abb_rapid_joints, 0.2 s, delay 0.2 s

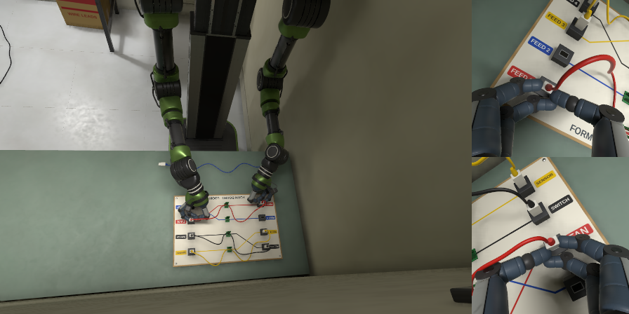R joints -10 1 89 33 -41 98, 614 -113 36, 55 -12 -83, -39 -91 -13, 0, tips 0 -7 126, 12 16 133, -12 -3 126. L joints -1 -9 99 42 -47 87, 553 175 34, 55 10 -83, 39 -91 15, 0, tips 0 7 128, 12 -17 132, -12 2 126. Torso joints 680. Base. Camera 844 -161 1162, -40 20 -89, 8 98 18
T_ROB_R: MoveAbsJ [-10.4,1.1,89.0,33.5,-41.2,97.8], vmax, fine, tool0;
T_ROB_R: g_MoveTo 0.0;
T_ROB_R: Set_thumb [0.0,-7.4,126.3];
T_ROB_R: Set_index [11.5,16.5,132.8];
T_ROB_R: Set_middle [-11.5,-2.6,125.9];
T_ROB_L: MoveAbsJ [-0.9,-9.0,99.3,42.5,-47.3,87.1], vmax, fine, tool0;
T_ROB_L: g_MoveTo 0.0;
T_ROB_L: Set_thumb [0.0,7.5,127.8];
T_ROB_L: Set_index [11.5,-17.1,132.5];
T_ROB_L: Set_middle [-11.5,1.8,126.2];
Set_torso [680.1];
Set_base [0.0,0.0,0.0];

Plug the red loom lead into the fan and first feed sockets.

T_ROB_R: MoveAbsJ [-10.4,1.4,87.4,34.3,-40.4,96.8], vmax, fine, tool0;
T_ROB_R: Set_thumb [0.0,5.6,117.5];
T_ROB_R: Set_index [11.5,-4.2,121.6];
T_ROB_R: Set_middle [-11.5,-6.3,122.8];
T_ROB_L: MoveAbsJ [-0.9,-8.9,99.5,42.3,-47.5,87.4], vmax, fine, tool0;
T_ROB_L: Set_thumb [0.0,-5.5,118.6];
T_ROB_L: Set_index [11.5,3.8,120.2];
T_ROB_L: Set_middle [-11.5,6.5,123.1];
Set_base [0.0,0.2,0.0];
